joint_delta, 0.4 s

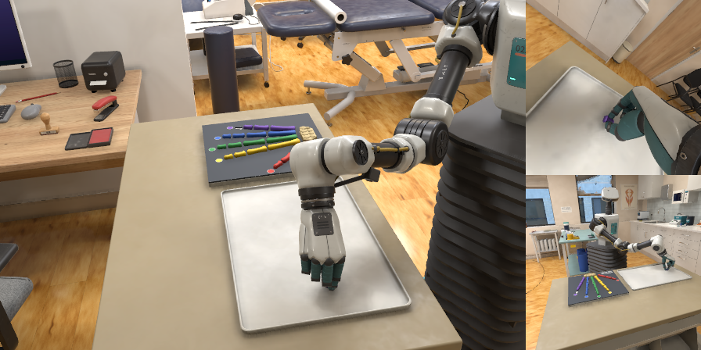R joints 55 -14 65 16 -87 -43, 659 -30 819, 1 -1 -100, 59 81 0, 0, tips 15 35 124, 16 55 125, 6 44 71, -10 40 63, -21 39 57. Torso joints 251. Base. Camera 1148 429 1458, -52 -68 -52, -77 63 -6

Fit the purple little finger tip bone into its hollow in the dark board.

R511508527510462511500t501511497i502489496m500500495r500500497l500500497 B500500500
